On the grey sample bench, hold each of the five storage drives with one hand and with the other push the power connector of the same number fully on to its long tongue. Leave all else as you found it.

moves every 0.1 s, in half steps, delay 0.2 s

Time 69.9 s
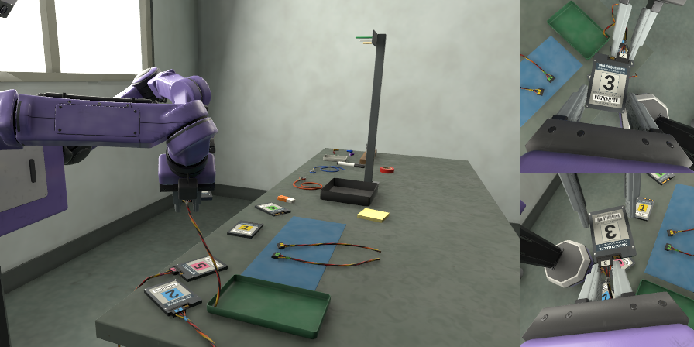C514 R465563437487578561598500520023e390520386 L465559459510587452402500479069e418509558

R501500490
R501500492
hold
hold
hold
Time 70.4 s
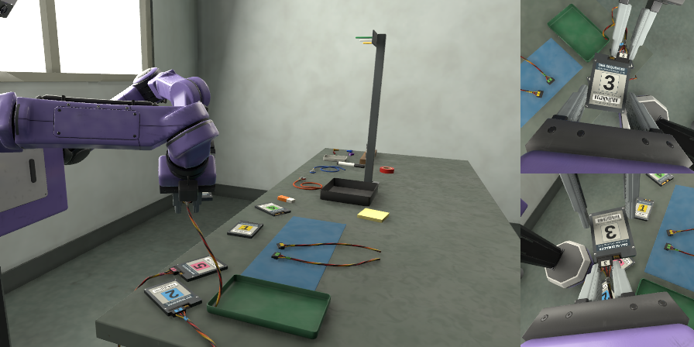C514 R466563436487577562598500521023e390521385 L465559458511586451402500478069e418509558

R500500498500500500537
hold
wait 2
R500492498
R501480494
R500460488 L503506506500496500500
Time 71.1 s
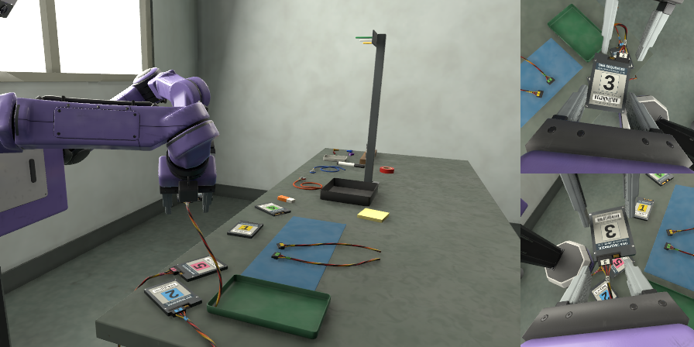C514 R466563435487577562598500521060e390521385 L465559458511587451402500478069e418509558

R497438481 L512518518500488500500
R493432479 L519538535500478500500
R490440483 L528558548500470500500
R491460491 L529574554502462500500e488508527
R495478495 L531584555502460500500e489506521
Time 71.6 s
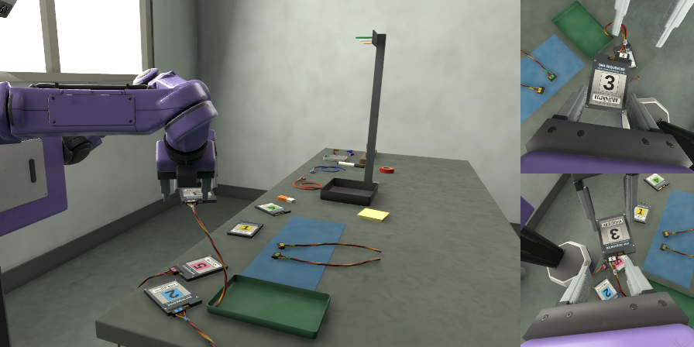C514 R465553432487577562598500521060e389518386 L467563461515587452404500471069e418510561

L529588552502458500500
L529588550500458500500
L527590550500458500500
L526592548502458500500
L522588543502462500500
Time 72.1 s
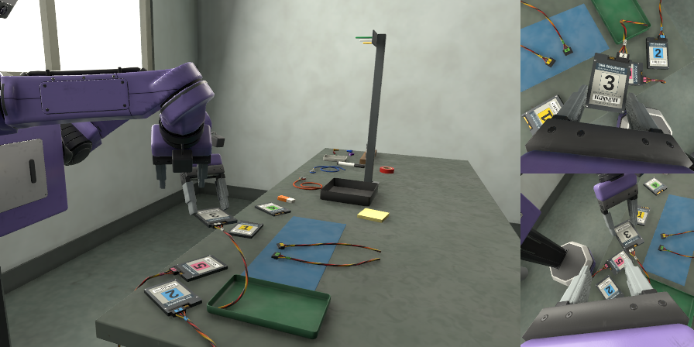C514 R464549431487577562598500521060e389517386 L474581472527587459417500444069e416512564

L518578533502468498500
L513560522500478498500
L507542511
R500500500 L501524504
hold
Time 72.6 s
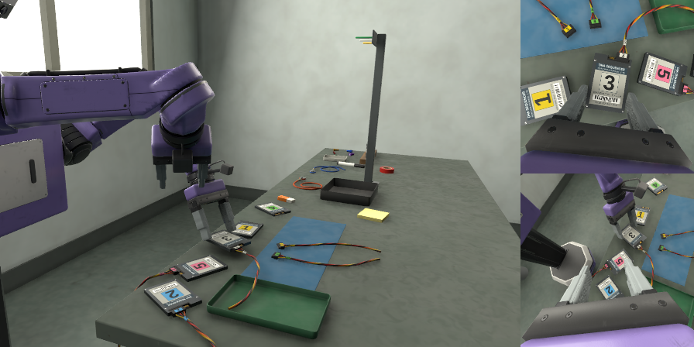C514 R464549431487577562598500521060e389517386 L478597480537587467433500426069e419513562

hold
hold
hold
L500500500500500500511
hold
hold
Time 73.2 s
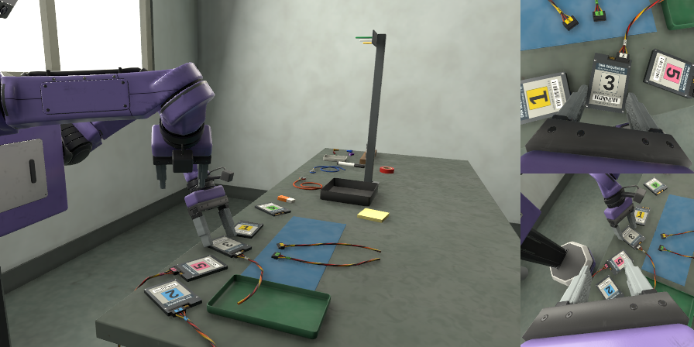C514 R464549431487577562598500521060e389517386 L478600480537587467433500425069e419514562

hold
L500494500
L500482502
L502468500500496500500
L508458499496490497500
L520456499495482493500
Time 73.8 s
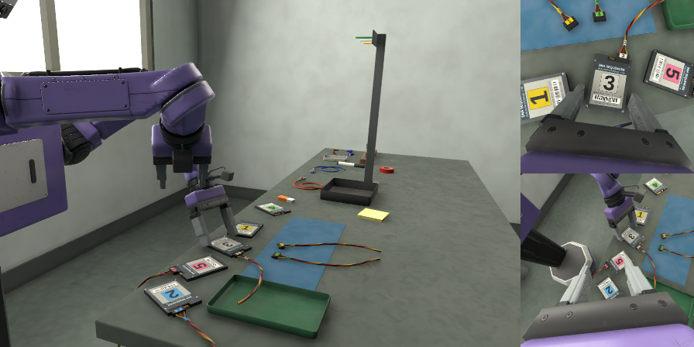C514 R464549431487577562598500521060e389517386 L478598480537587467433500425080e418513563

L535462497491472489500
L545472494492462487500
L551480493492458485500
L553482493492456483500
L555486494493456481500
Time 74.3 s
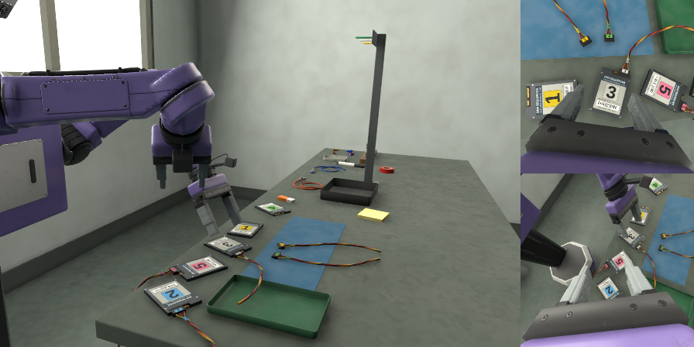C514 R464549431487577562598500521060e389517386 L484591480547583471448500415080e418509559

L555488493493456481500
L556492492495458481500
L556494492497458481500
L556500492497458481500
L556502492499456480500
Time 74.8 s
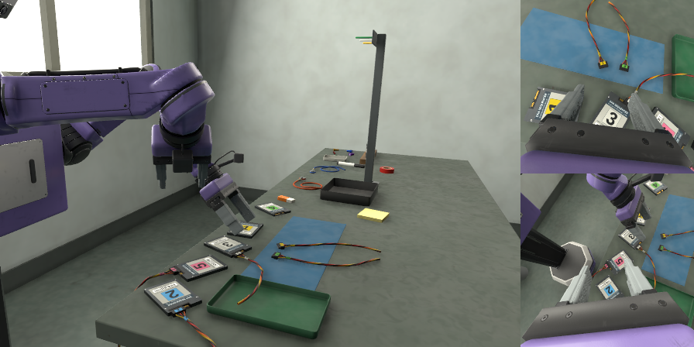C514 R464549431487577562598500521060e389517386 L495588478563576483474500403080e420507550

L555506493499456480500
L551508493501460480500
L543510494500466484500e517516424
L531508494502474488500
hold
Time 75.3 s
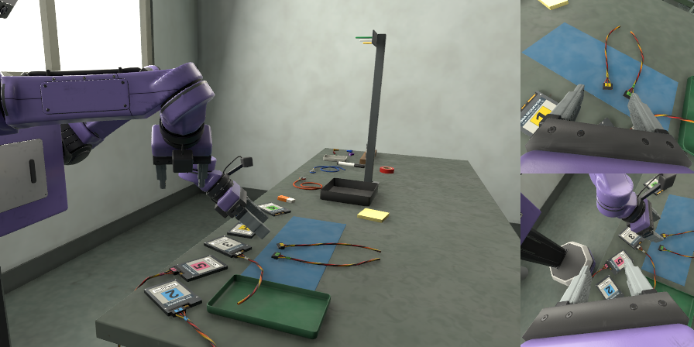C514 R464549431487577562598500521060e389517386 L508589477576565506508500400080e426510531

L506502499501494496500
hold
hold
hold
L506510501500500500460
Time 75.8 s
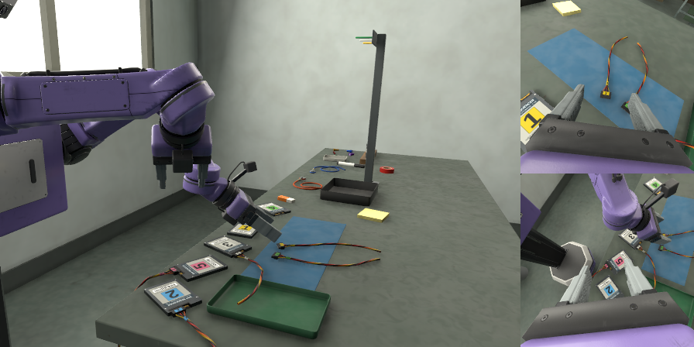C514 R464549431487577562598500521060e389517386 L511590476578562513517500401080e427511526

L514522502500500500460
L522536503500500500460
L524542503
L520536503
L514524502
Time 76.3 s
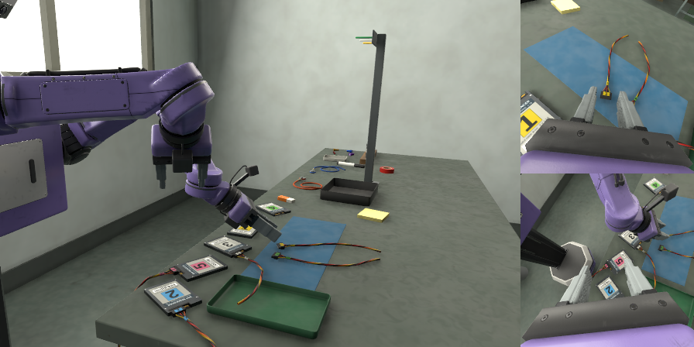C514 R464549431487577562598500521060e389517386 L513594476578562513517500401038e429514525

L506512501
hold
L500502500
hold
hold
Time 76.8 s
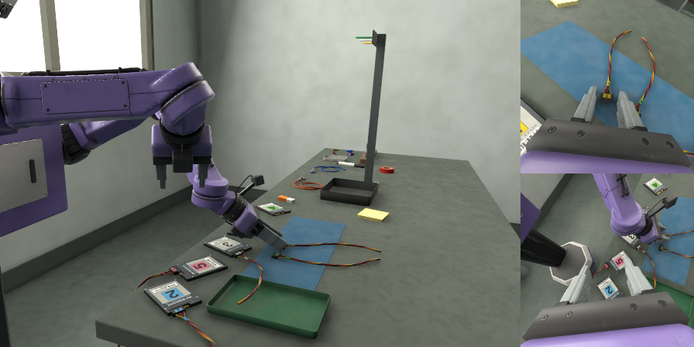C514 R464549431487577562598500521060e389517386 L515598477578562513517500401038e430517524

R500500500500500500490 L500500500500500500462
hold
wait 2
L500498500
L500488500500502500500
L498476500500506500500
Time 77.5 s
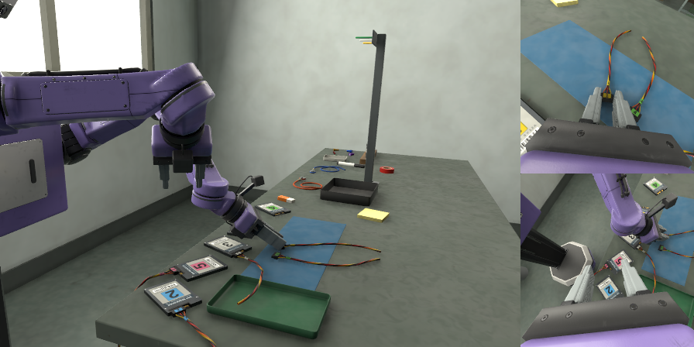C514 R464549431487577562598500521050e389517386 L515598477578562513517500401023e430517524

L494460497500518502500
L489452494500528502500
L485446492499538504500
L481446489501542506500
L481446489501544510500
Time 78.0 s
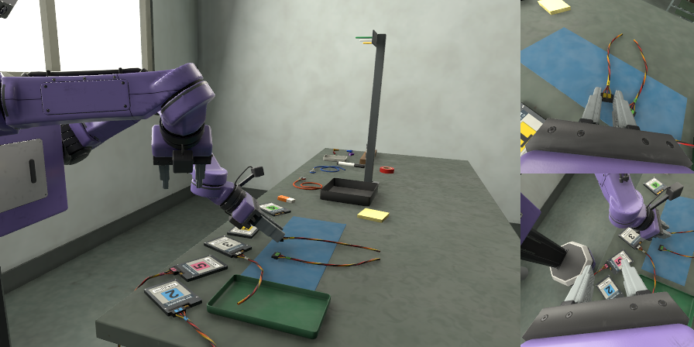C514 R464549431487577562598500521050e389517386 L514591476578562502503500400023e428512531

L479448489501546510500
L477448489500546512500
L476450487502546512500
L476448487504546513500
L474450484505546511500
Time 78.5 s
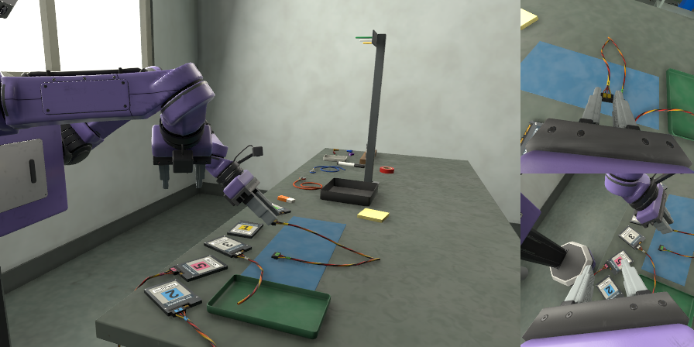C514 R464549431487577562598500521050e389517386 L510581474571567481474500403023e424509543

L474452484505546511500
L472454484503546508500
L468454483503546506500
L464456481501546504500
L463460479502546502500
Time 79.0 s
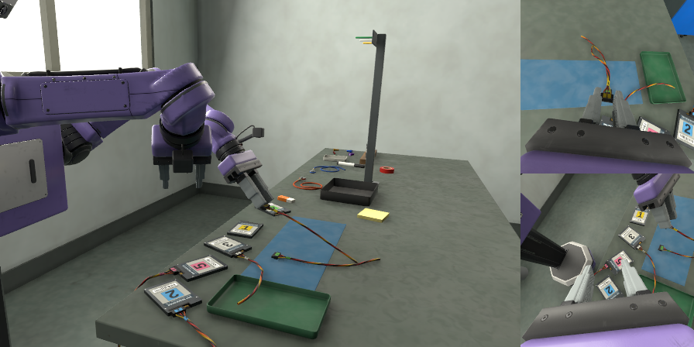C514 R464549431487577562598500521050e389517386 L504570470555574460441500419023e421511555

L461464478500546500500
L459470478498546500500
L457472478496546497500
L455476476494546497500
R500500502500502500500 L453480475493546495500
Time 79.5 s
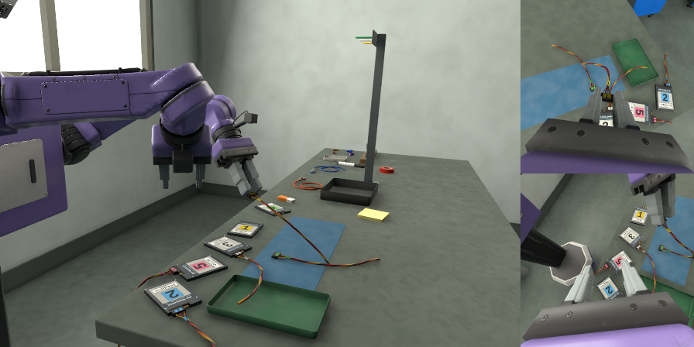C514 R464549431487577562598500521050e389517386 L495562466539574444418500443023e421516561

R501500506498508500500 L451486473490546497500
R503502510498516500500e486488482 L451490473488546496500
R506502517496528499500 L449492473486546498500
R507504521494536499500 L449492475486546498500
R511506526494542499500 L449494473488546498500
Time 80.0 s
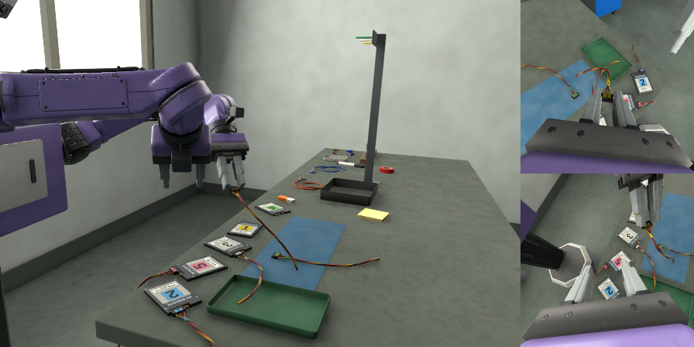C514 R465550433492578562599500513050e387515384 L485559461520568430404500473023e422522565

R510508528494544499500 L449496473488544498500
R510520530494540499500 L449498473490544499500
R510532530496532499500 L451500473492544501500
R508544529498520500500 L457500478496540501500
R507546525 L466500481496532501500
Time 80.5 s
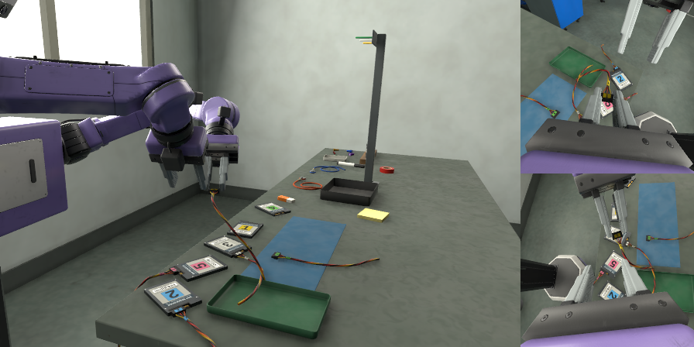C514 R467553439509581558599500484050e381508383 L474558455496563422400500505023e425528564

R504534517
L491500495
L496500499500502500500
hold
hold
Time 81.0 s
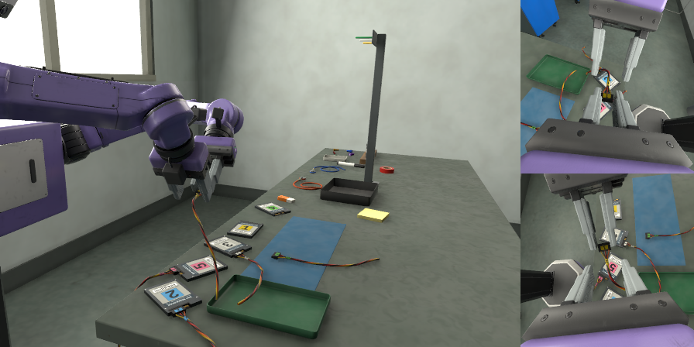C514 R468559442512581558598500480050e382508384 L470558453485561422402500519023e427529561

R501504510
R503510521498498500500
R506516533
R509518540
R507518535
R504512527
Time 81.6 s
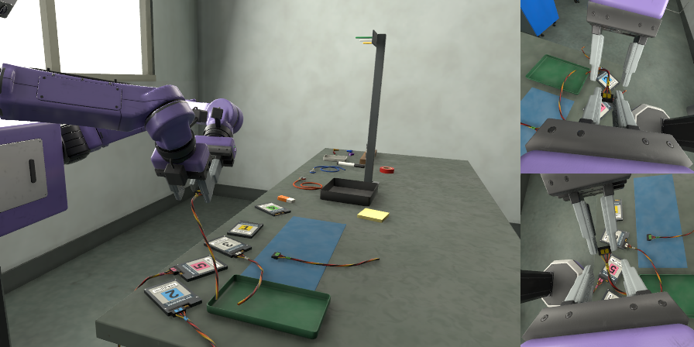C514 R469561446511581557598500481050e384509387 L470558453485561423402500519023e427529561

R502506514
hold
hold
R500500500500498500500
hold
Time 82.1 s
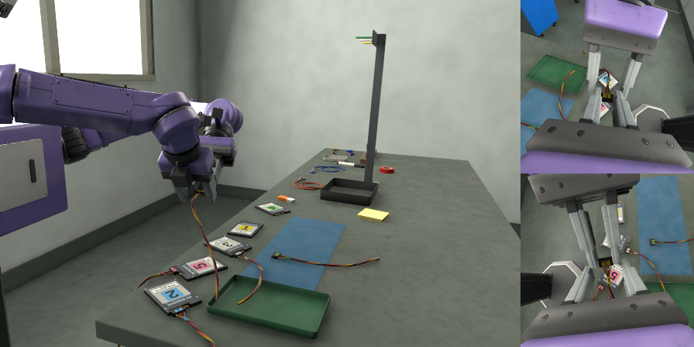C514 R469563450511581557598500481050e385509389 L470558453485561423402500519023e427529561

hold
hold
R500500500500500500460
R500500500500500500460
R500500500500500500470
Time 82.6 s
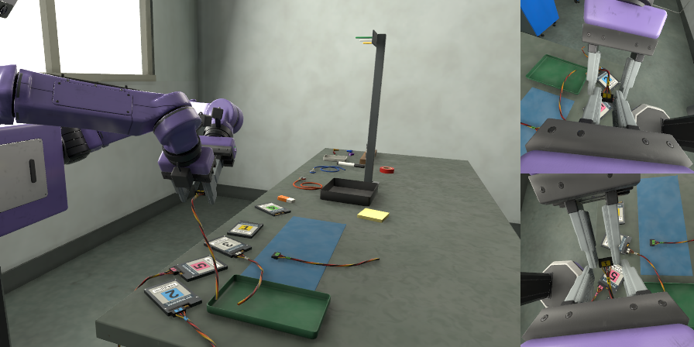C514 R469563450511581557598500482045e385510389 L470558453485561423402500519023e427529561

hold
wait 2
L500500498500500500540
L500500498500500500540
L500500500500500500540
L498500500500500500530
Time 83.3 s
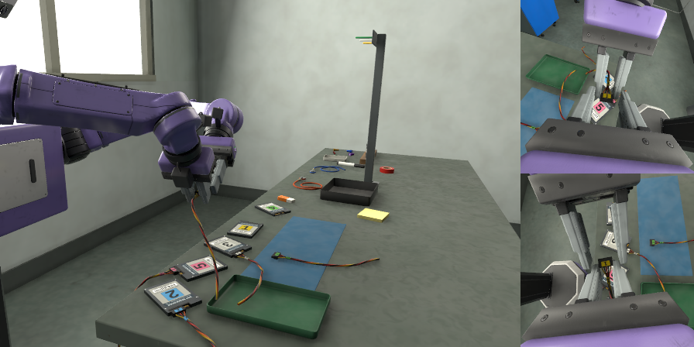C514 R470563450511581557598500482023e385510389 L470558452485561423402500519063e427529561

hold
hold
R498500498500506500500e495498489 L501494506
R495500493500514500500 L504486517
R493500489500520500500 L508484531506500499500
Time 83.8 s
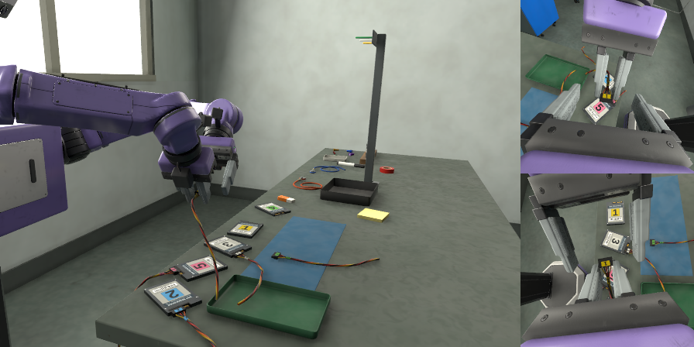C514 R470563450511581557598500481023e385510389 L470558453485561423402500519093e427529561

R492498487502524498500 L514490544517502496500
R491498489502520498500 L519502551527504494500
R495500491 L523516554535504493500
L523526552542504492500
R500500498 L525534552544504490500
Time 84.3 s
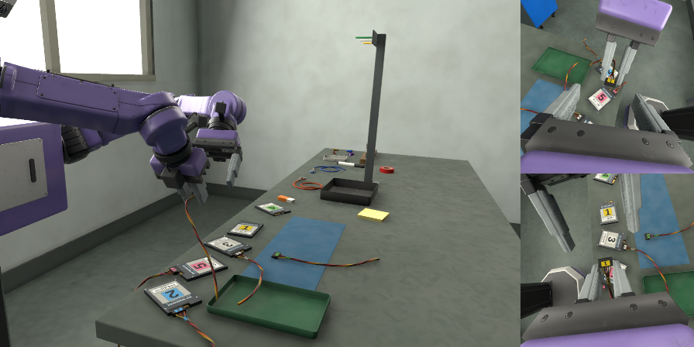C514 R468563448520581556595499468023e381506385 L473557461485571431402500521093e426525562

L523536552544504490500
L523538552544504490500
L523538550546504490500e499464464
L522540547546506490500e499466462
L522542547546506488500e500468460
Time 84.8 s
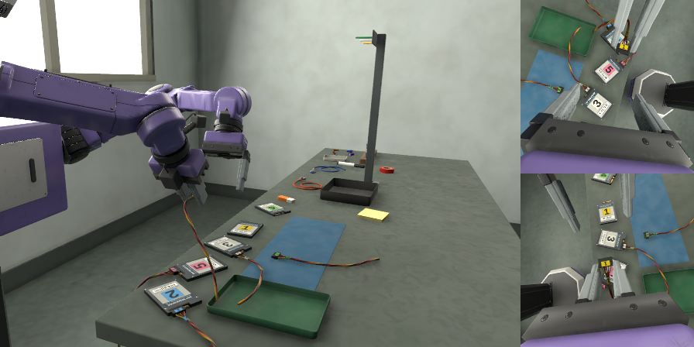C514 R468563448520581556594499467023e381505385 L478565472489589456403500523093e426519556

L522542547544504488500
L522542547544504488500
L522542547544504488500
L522544545544504488500
L520544545544504488500
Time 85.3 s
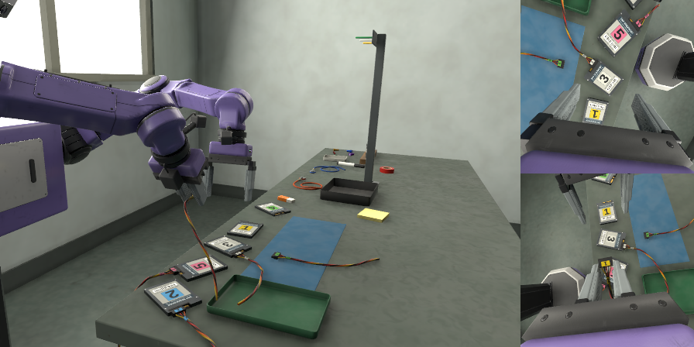C514 R468563448520581556595499467023e381506385 L483574482496599487404500527093e426514548

L520544545544504486500
L520544545542506486500
L520546545542506486500
L520546545542504486500
L519542541540504487500
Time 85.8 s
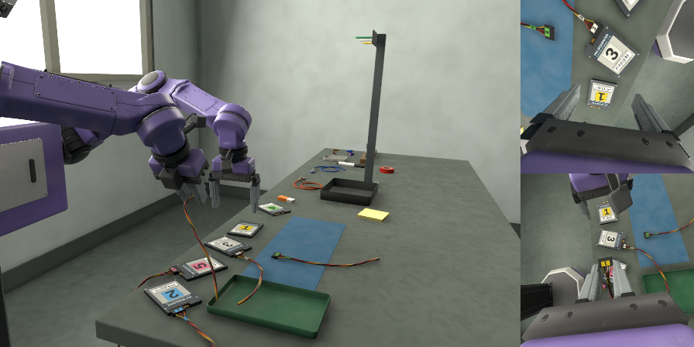C514 R468563448520581556595499467023e381506385 L487583492506598518405500530093e427512540

L516534532534504489500
L511524522523502493500
L504514513513502496500
hold
hold
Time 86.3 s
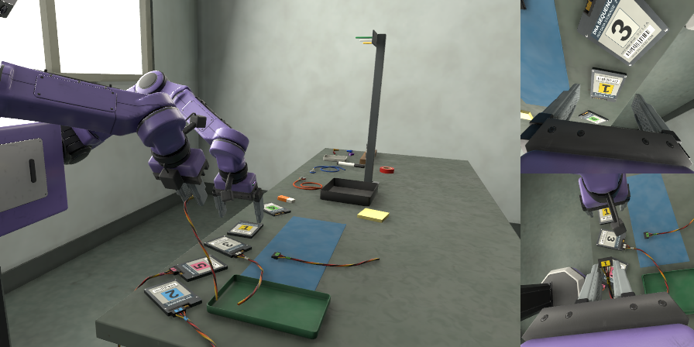C514 R468563448520581556595499467023e381506385 L490590498513591539405500532093e428512533

hold
L502512500500500500493
L504526503
L505542505
L505546507
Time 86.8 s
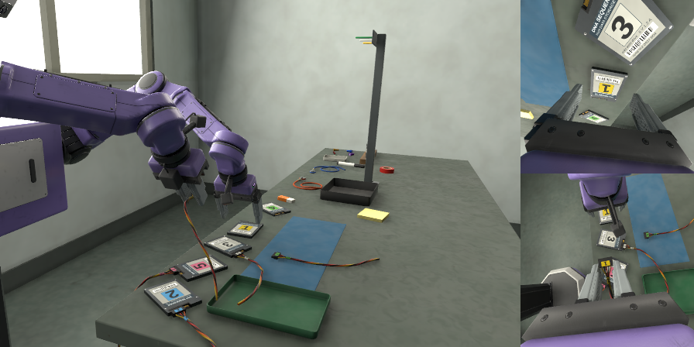C514 R468563448520581556595499467023e381506385 L490592499514591540405500532086e428513533

L503540505
L501530504
hold
hold
hold
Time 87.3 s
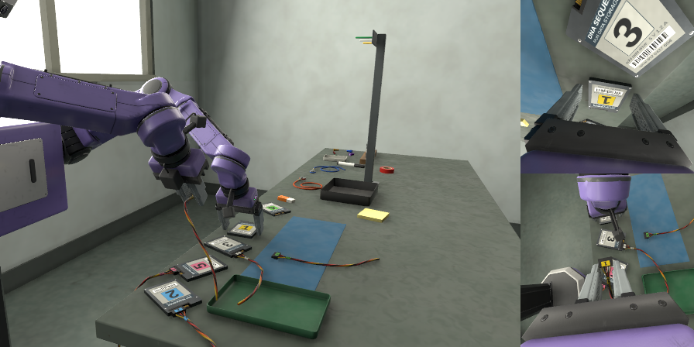C514 R468563448520581556595499467023e381506385 L491599499513591540405500532086e430516533

hold
L500500500500500500460
L500500500500500500460
L500500500500500500460
L500500500500500500490
L500494500500498500490
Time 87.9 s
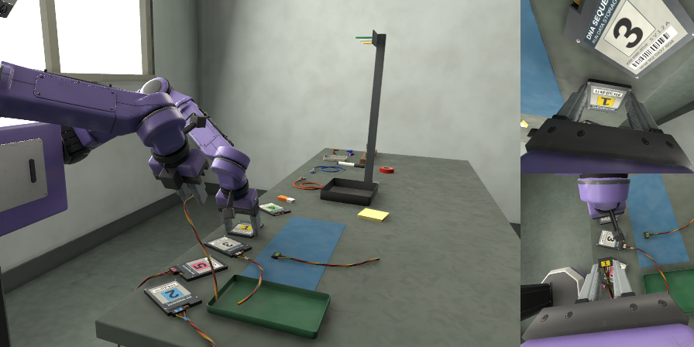C514 R468563448520581556595499467023e381506385 L491600500514591540405500532069e430517533

L500482498500498500490
L498470498498490500500
L497466495496478501500
L497468494492466501500
L497474492492458503500
L497476492490454501500
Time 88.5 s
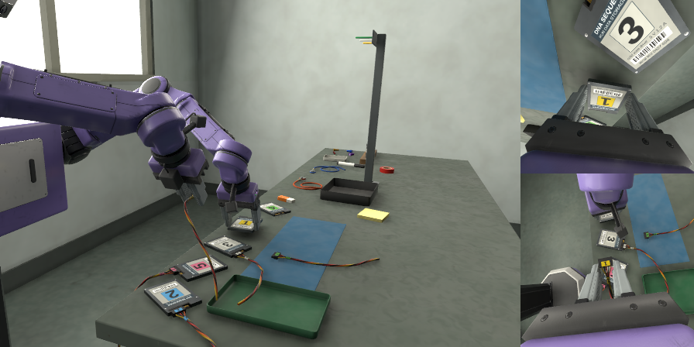C514 R468563448520581556595499467023e381506385 L491595499509592539403500522069e430515533

L497478492488452500500
L497478492486454500500
L497478494484454498500
L497478494484454498500
L497478494486454496500
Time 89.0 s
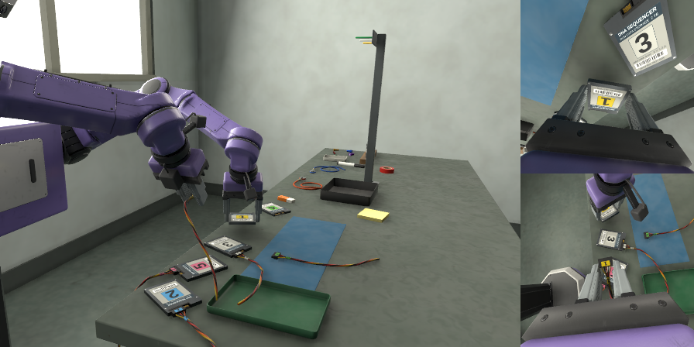C514 R468563448520581556595499467023e381506385 L490591497497595533400500492069e430516532

L497478492488454496500
L495478491492454497500
L495478489492452497500
L495478491494452497500
L497478492496452497500
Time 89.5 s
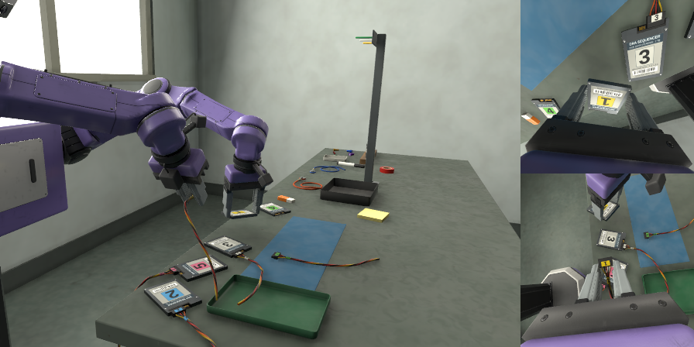C514 R468563448520581556595499467023e381506385 L490586496490597521410500456069e430516535

L497478492496454497500
L497478492498452500500
L497478492498452500500
L495478491500452500500
L495478489500454500500
